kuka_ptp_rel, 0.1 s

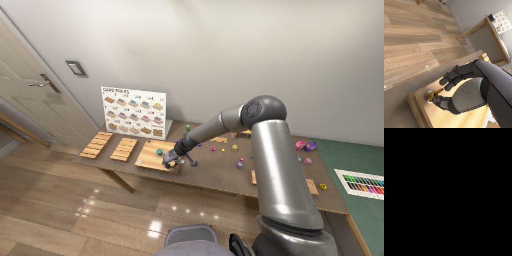R joints 114 10 33 100 10 -19 -99, 418 66 890, 1 0 -100, -11 99 0, 18, tips 13 24 104, 20 55 105, 6 55 105, -8 34 55. Torso joints 822. Base. Head -5 49. Camera 129 -8 1492, 66 -6 -75, -9 -100 0

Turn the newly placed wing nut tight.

PTP_REL {A1 -2.15, A2 -2.90, A3 0.78, A4 -6.42, A5 -3.96, A6 -9.88, A7 -6.28}
GRIP(12.6)
SET_thumb({thumb_x 0.0, thumb_y 4.2, thumb_z -1.2})
